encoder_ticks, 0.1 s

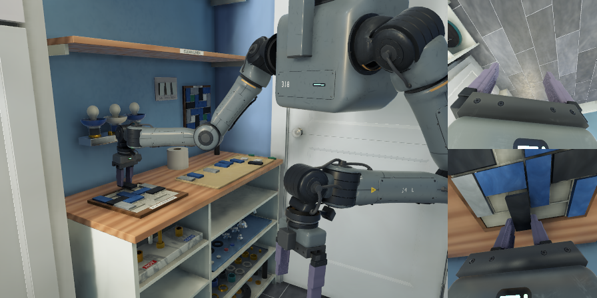R joints 25 19 34 63 33 -85 -13, 457 -652 53, 7 -13 -99, 85 52 0, 36. L joints -29 16 -16 131 12 -95 9, 268 218 55, 9 5 -99, 2 100 5, 94. Torso joints 535. Base. Camera 677 685 465, -45 -87 -21, -89 46 0
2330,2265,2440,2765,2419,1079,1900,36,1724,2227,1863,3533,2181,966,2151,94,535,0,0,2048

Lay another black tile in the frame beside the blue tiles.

2334,2262,2447,2753,2414,1092,1900,26,1724,2227,1864,3533,2181,966,2151,94,535,0,0,2048
